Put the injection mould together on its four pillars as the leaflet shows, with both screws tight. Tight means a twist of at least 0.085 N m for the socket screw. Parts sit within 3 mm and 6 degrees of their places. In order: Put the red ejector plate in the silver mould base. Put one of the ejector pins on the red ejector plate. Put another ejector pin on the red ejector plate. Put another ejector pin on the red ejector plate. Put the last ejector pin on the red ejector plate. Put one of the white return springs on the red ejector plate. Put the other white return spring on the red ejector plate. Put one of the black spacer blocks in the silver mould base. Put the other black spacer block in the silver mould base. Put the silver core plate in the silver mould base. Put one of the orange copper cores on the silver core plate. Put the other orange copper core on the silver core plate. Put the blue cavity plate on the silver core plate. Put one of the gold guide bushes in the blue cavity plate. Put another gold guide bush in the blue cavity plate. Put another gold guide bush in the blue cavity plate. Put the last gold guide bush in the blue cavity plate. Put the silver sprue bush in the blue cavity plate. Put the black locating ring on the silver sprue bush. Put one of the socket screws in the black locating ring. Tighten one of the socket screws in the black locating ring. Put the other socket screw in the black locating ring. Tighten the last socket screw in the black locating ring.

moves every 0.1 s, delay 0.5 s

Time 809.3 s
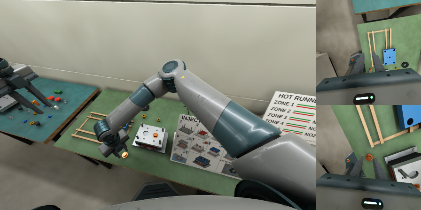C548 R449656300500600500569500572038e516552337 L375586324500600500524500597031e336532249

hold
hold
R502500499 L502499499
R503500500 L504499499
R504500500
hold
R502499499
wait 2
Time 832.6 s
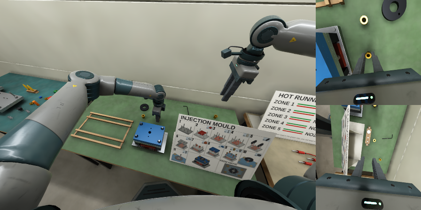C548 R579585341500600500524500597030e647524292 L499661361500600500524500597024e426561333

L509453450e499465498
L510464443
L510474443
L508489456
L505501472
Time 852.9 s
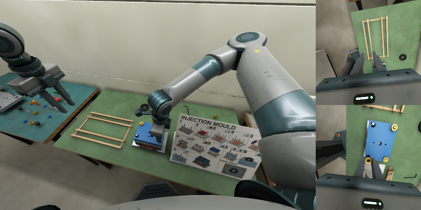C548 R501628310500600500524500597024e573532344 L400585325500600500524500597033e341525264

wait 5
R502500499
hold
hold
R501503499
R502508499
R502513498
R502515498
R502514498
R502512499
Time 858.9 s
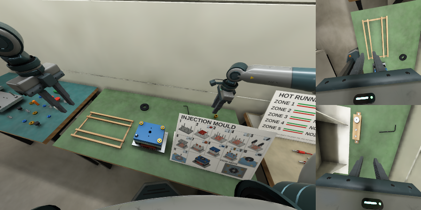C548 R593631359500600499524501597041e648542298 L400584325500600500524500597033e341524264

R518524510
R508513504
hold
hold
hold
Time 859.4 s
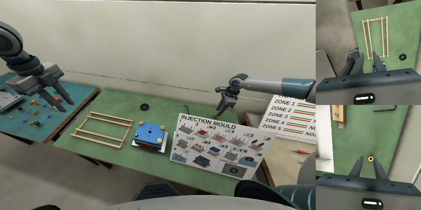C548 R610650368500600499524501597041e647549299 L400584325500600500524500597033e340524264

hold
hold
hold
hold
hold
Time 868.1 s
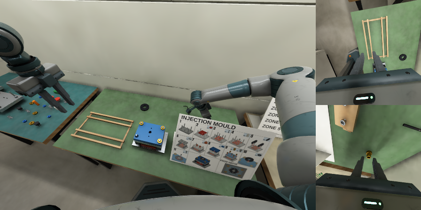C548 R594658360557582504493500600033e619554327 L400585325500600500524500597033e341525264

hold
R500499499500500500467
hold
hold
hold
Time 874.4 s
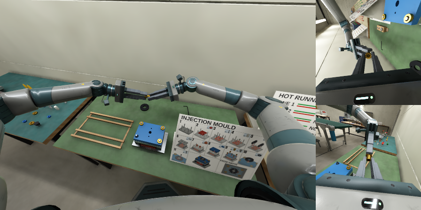C548 R484608366405530492491500600017e617584321 L482605365595530508470595497023e361561300

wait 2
R504498499
R511496500
R522493500501500499500
R533489499501500497500
R545487494501500491500
R554486489501500483500e534452488
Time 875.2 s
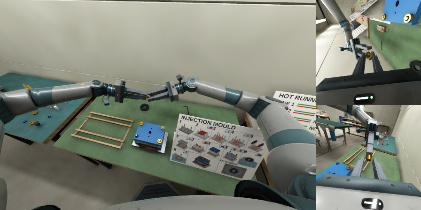C548 R484608366405530492491500600033e617584321 L482605366595530508471596497023e361561300

R560486483502499477500e535440487 L500495498
R563485481503499473500e532438485 L500488497
R564486480503499472500 L499487491500505504500
R565485480502500471500 L498494481500515510500
R566485480502500471500 L496504472501525517500e522462525
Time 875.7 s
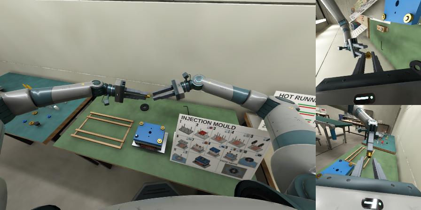C548 R496605365407536492492500600033e627575316 L482605365595530508471596497023e361561300

R567485480502500471500 L494511466502531521500
R568485480502500471500 L491515463505534523500
R568483480502500470500e510469486 L489517462507535523500
R568482480502499470500e508469487 L488517462509536523500
R567481479502499470500 L487516464511536522500
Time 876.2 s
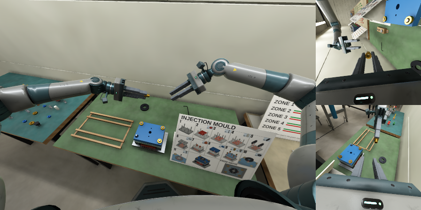C548 R524599357427569494491500600033e641552308 L482602362593536499464593501023e364553304

R566482480502499471500 L487517465514536520500
R564481481502500472500 L487516467516535518500
R556483483502500475500 L487516468517535516500e533469514
R542486487501500481500 L487515470519535515500e531469511
R526491491500500488500 L488514472520535513500e528470508
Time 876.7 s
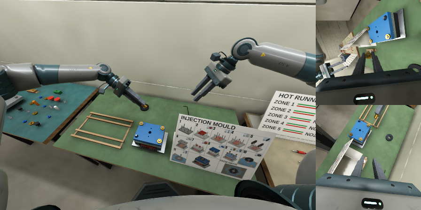C548 R553593349462593497491499600033e646539299 L478609347567565463444576532023e377537314

R512495495500500493500 L489513473521535510500e524473505
L490513475522535508500
L491513475523534505500
L492512475523534502500
R499499499 L493512476523534500500
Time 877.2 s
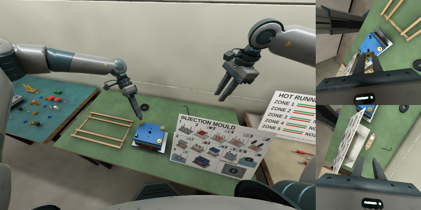C548 R576586343494600500491499600033e648534295 L473616334529585457454552572023e387526319

L496513480519529499500
R499499499 L498515485513520499500
L500512492506511499500
L499508496502504499500
hold
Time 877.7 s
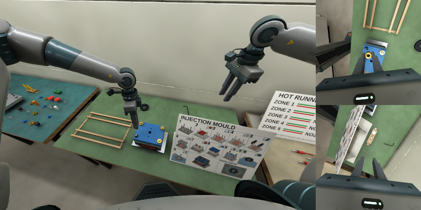C548 R579585342500600500491500600033e648533295 L469622324501598482495518598023e395515320

hold
hold
hold
hold
L499499499
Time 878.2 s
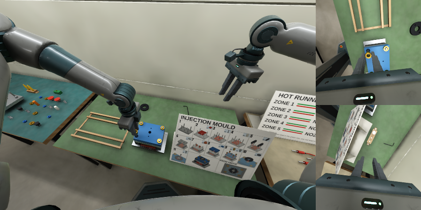C548 R579585342500600500491500600033e648533295 L468628318500600500524500597023e397514320

hold
hold
hold
hold
hold
hold
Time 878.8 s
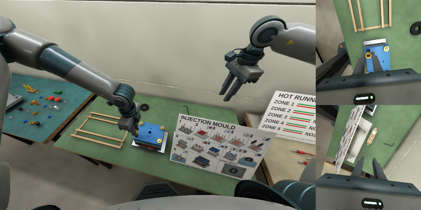C548 R579585342500600500491500600033e648533295 L468628318500600500524500597023e397514320

hold
hold
R498498498 L498500499
hold
Le501498500
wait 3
L499504499
R498499499 L498509499
L498514498500500499500
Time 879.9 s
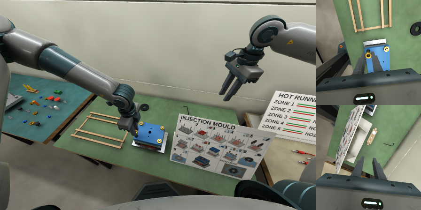C548 R579585342500600500491500600033e648533295 L468628318500600500524500597023e397514320

L498516499
L498514499500500499500
L499512499500500499500
L499508499
L500506499
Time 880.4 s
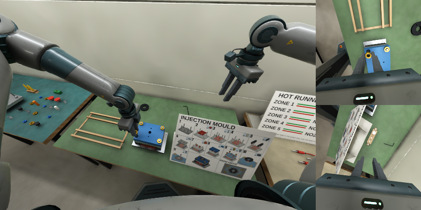C548 R579585342500600500491500600033e648533295 L468631318500600500524500597023e397516321

hold
hold
hold
hold
R499492498500500500511 L499502499
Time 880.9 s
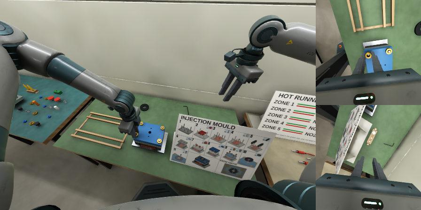C548 R579585342500600500491500600033e648533295 L468636318502600500524500597023e397520322

R497488498500502500500 L499506499
R491494500500512500500 L499508499
R484506501500524500500 L499508499
R478520502500534500500 L499505499
R475527502500538500500e489502517 L499503498500500500510
R474531501500540500500e487504519
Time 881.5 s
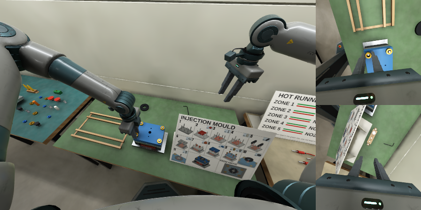C548 R578584342500600500492500600044e647533296 L468637318502600500524500597023e397522323

R474531502501541500500e488503518 L499500498
R474532501501541501500 L499491499e500491498
R474531502501541501500 L497481499e496483494
R474532501500541501500 L486469500e482473484
R474532501500541500500 L472460502e467469473
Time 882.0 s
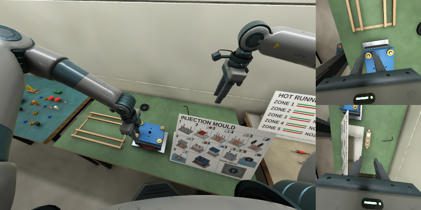C548 R570591343501600500537500593044e643533302 L468640318502600499524500597033e397524323

R473531502501541500500 L457457503e447478463
R472531502501541500500 L448457504e436488455
R473531502501542501500 L443459504
R475532502500541501500 L442459504
R478533502500538501500 L443459504
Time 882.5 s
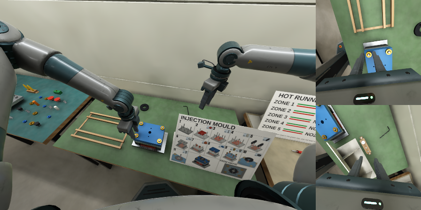C548 R559606344500600500584500554044e636535310 L464631319502600500524500597033e392516318

R482534501500533500500 L444459505e454491445
R487537500501522500500 L443459505e459496446
R492538500501511500500 L443458505e460508448
R496540499 L443459505e463514451
R499539499 L443459505e470513455
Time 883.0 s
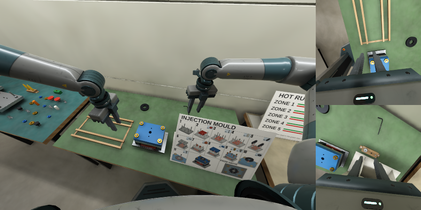C548 R549620346500600500600500495044e629541319 L441613321502600500524500597033e366510296

R500540499 L444460505e477507459
R501539500 L447462504e483505465
R501534500 L459473503e489504476
R501527499 L474485502
R501516499 L487495501
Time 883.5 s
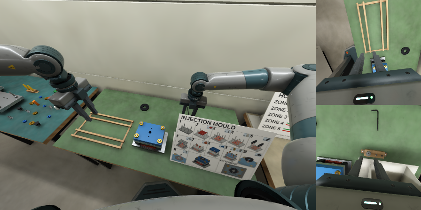C548 R545637346500600500597500476044e625551323 L416595324503600500524499597033e348513272

hold
hold
hold
hold
R500499499
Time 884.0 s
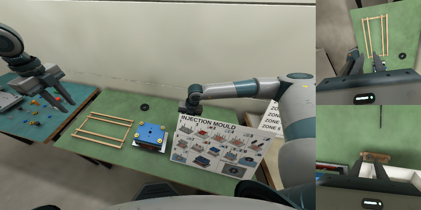C548 R545651346500600500597500476044e623558324 L400585325503600500524500597033e343515261

hold
hold
hold
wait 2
R502499499 L502498499
hold
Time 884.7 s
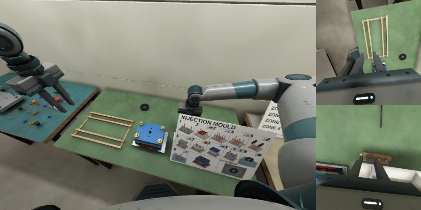C548 R545651346500600500597500476044e623559324 L400585325502600500524500597033e343515261

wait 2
L501499499
hold
R500501499
R501507499
R501514499
R501518499
R501519499e496508502
R501513499
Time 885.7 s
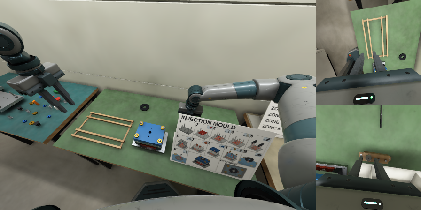C548 R546651346500600500597500476044e624558324 L400585326502600500524500597033e343515262

hold
hold
hold
R501499499500500500460
R501499499500500500460
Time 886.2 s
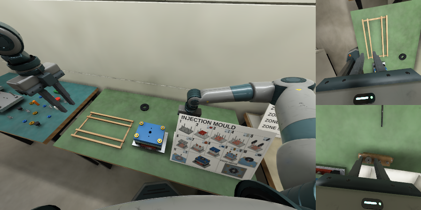C548 R546658346500600500597500476044e622562324 L400585326502600500524500597033e343515262

R501499499500500500471
hold
hold
hold
R500491499
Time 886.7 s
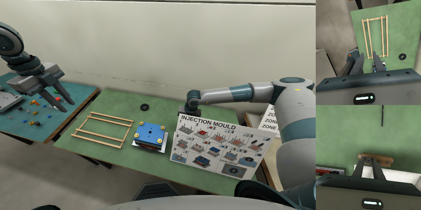C548 R546658346500600500597500476027e622562324 L400585326502600500524500597033e343515262

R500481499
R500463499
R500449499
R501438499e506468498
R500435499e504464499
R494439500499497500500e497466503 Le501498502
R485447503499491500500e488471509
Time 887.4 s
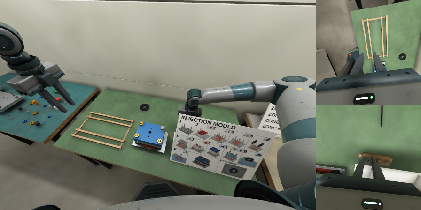C548 R546653346500600500597500476027e623559323 L400585326502600500524500597033e343515261

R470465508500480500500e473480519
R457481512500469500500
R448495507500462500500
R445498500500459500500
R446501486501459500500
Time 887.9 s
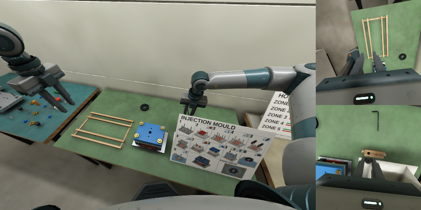C548 R544628347500600500598500480027e624546324 L400585326502600500524500597033e343515262

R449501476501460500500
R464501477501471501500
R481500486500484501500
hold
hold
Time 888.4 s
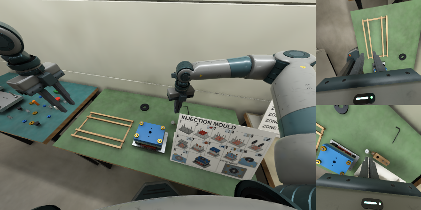C548 R525623349500600499596500527000e610542333 L400585326502600499524500597033e343514261

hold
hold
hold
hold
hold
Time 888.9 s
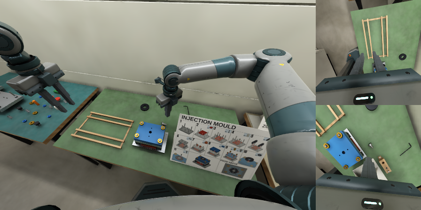C548 R514623343500600500583500556000e597543339 L400585326502600500524500597033e343514262

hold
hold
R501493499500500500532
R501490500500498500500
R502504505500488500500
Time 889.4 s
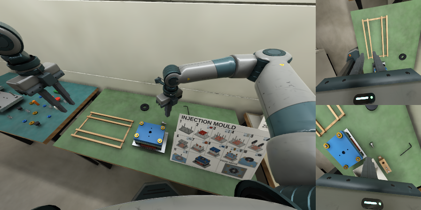C548 R513623343500600500583500556000e597543339 L400585325502600500524500597033e343514261

R503526510500477500500
R503548515500468500500
R503560518500464500500
R503564519501463500500e492534502
R503562517501465500500
R502549513501473501500
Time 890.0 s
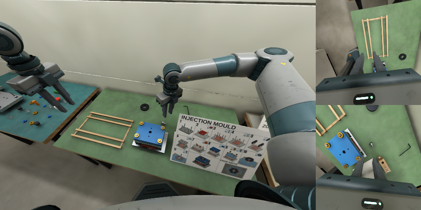C548 R513622344500600500581500559032e597542339 L400585325502600500524500597033e343514261

R502534508501482501500
R501518503
R501508500
hold
hold
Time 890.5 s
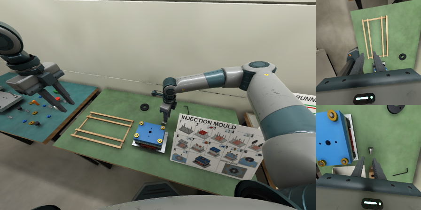C548 R514648352500600499537500593032e594558339 L400584325502600500524500597033e343514261

hold
hold
hold
hold
hold
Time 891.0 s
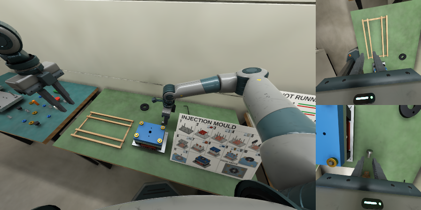C548 R515655353500600500527500596032e594561339 L400584325502600500524500597033e343514261

R501504500
R501510500500501500500
R501515500
R501516499500501500500
R501515499
R501514499
R501513499
R501512499
hold
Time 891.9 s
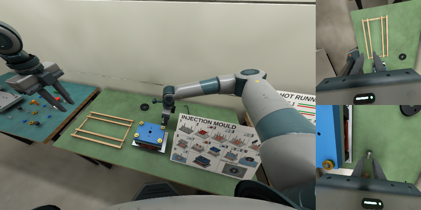C548 R515658354500600500528500596032e594562339 L400584325502600500524500597033e343514261

R501503499
hold
R501499499500500500468
hold
hold
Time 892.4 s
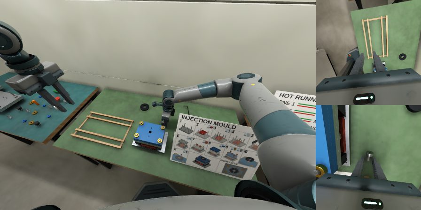C548 R515665353500600500528500596032e593567339 L400584325502600500524500597033e343514261

hold
hold
R501499499
hold
hold
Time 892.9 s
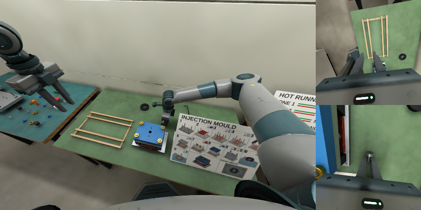C548 R515665353500600500528500596015e593567339 L400584325502600500524500597033e343514261

R501491499 L509499501502504500509
R501480499 L518500505504508499500
R501462499e504476502 L534501510508516497500e507494515
R501447499e505467502 L547502514512523496500e509494519
R500436499e505460502 L558502516514528494500e510495522
R497432497500499501500 L563502517515530492500e511499524
R486433495502494510500 L565502518514530490500e511503525
R473437492504489519500 L565501518513530489500e510506526
R460440489505484529500 L565501516512531487500e511510527
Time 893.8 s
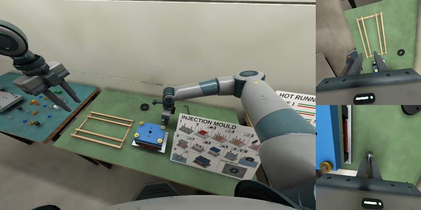C548 R515655353500600500528500596015e594561339 L409585329505600507539492592042e345513265

R454441487504481534500 L566501515511531486500e511514529
R451442485503480536500 L567501515510531485500e513516532
R453446485501481535500 L566501515509530485500e515520535
R464461488500485527500 L565501514507530484500e517524537
R477477492499490518500 L563504512506529484500e520529539
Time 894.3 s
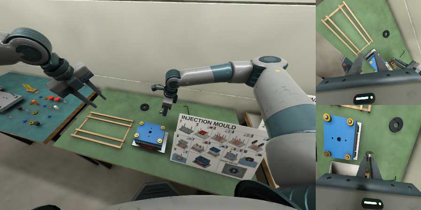C548 R506627352482598503517500598015e602548337 L436587337524595520572469562042e350513276

R488491496499495510500 L558510510504524486500e522530539
L551517508503518489500e524528537
R499498498 L539519504
L526518502501504497500
L513511499
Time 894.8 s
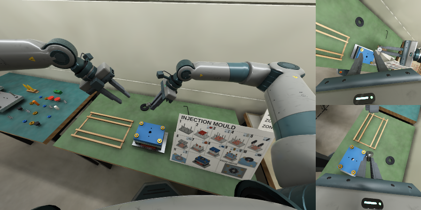C548 R489609347443582496493500600015e610552333 L461587342549586515582449525042e355519287

R500499498
hold
hold
hold
hold
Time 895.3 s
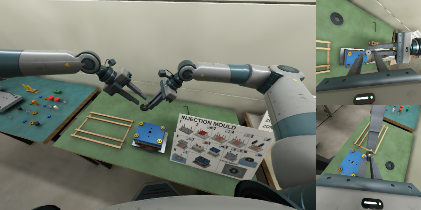C548 R487607346439579494491500600015e612554331 L480595345561579505579439507042e364528302

hold
hold
hold
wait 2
L504504500
L507508501
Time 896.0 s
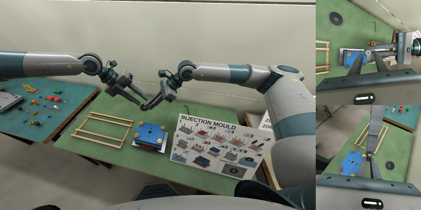C548 R487607346439579494491500600015e612555332 L480595345561579506579439507042e364529302

L510511501
L509510501
L509509500
L507508499
hold
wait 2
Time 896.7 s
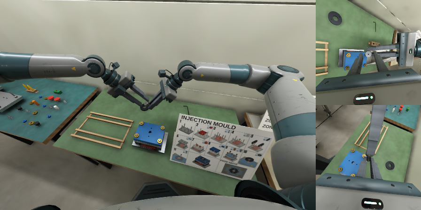C548 R487607346439579494491500600015e612555332 L482599346561579506579439507042e366530304

L500499499500500500460
L500499499500500500460
L501499499500500500467
hold
hold
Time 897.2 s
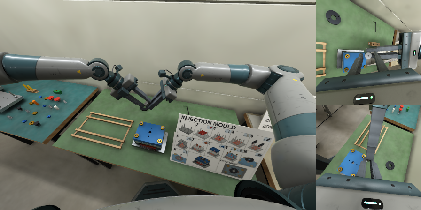C548 R487607346439579494491500600015e612555332 L484601346561579506579439507042e368531306

hold
R500499499501500500521
hold
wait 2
R503496499
R508489499
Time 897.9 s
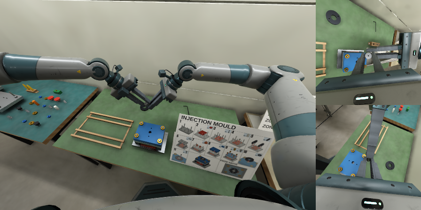C548 R488607346439579494491500600017e612555331 L484601346561579506579439507027e368531306

R518481499500500499500
R530475499500500497500 L500499498
R545475498500500493500
R559479497501500489500
R568484496501500486500e531474476 L500495499
R572487495501500484500 L500488499
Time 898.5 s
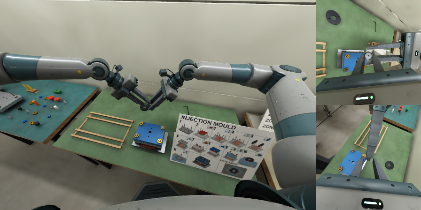C548 R489605346439579494491500600036e613554331 L484601346561579506579439507027e368531306

R574488494501500483500 L500477499e500489498
R574487494502500482500 L500465497e500481496
R575487495502500482500 L501466495500495502500
R575487494501500482500 L501481492499487507500
R573487495501500483500 L502503489497478512500e524452504
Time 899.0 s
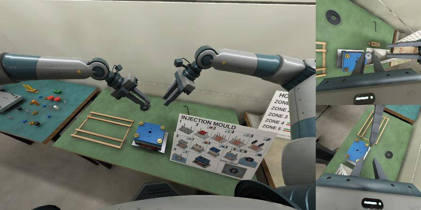C548 R514595345451587496491500600036e627543321 L484599346561579506579439507027e368530305

R570487495501500484500 L502520487496473514500e537449510
R569488496501500484500 L502530485495470515500e546455516
R569488496501500484500 L501535482493468516500e553467522
R564488496501500484500 L500537480491466516500e559478527
R551489496501500487500 L500538478489465515500e561489529
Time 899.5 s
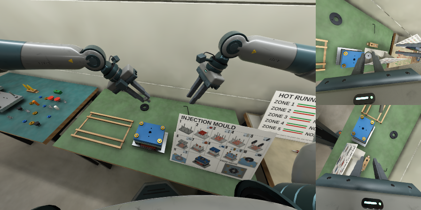C548 R543591344472596498491499600036e637537310 L484590345557582510580442515027e369522304

R535492497500500490500 L501538477487465514500e560498529
R519496498500500494500 L501539476486465512500e556507527
L502539475485465511500e551515526
L502539474484465509500e543521523
L503536476485468507500e533525520
